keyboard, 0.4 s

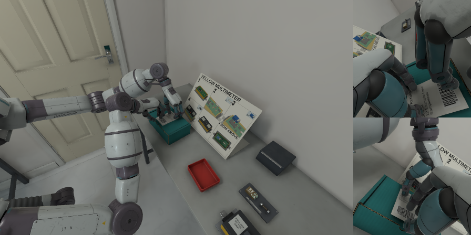R -106 589 640, 22 96 16, 78 -27 56, 17, tips 21 39 153, 30 76 154, 6 77 154. L -15 616 697, 1 100 0, -72 1 69, 31, tips 23 -32 153, 30 -83 155, 6 -84 154. Base. Camera 1516, 1 68 73, 100 -1 0

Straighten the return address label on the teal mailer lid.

R> a8 r5 s6 L> z3 thumb -1 -1 0
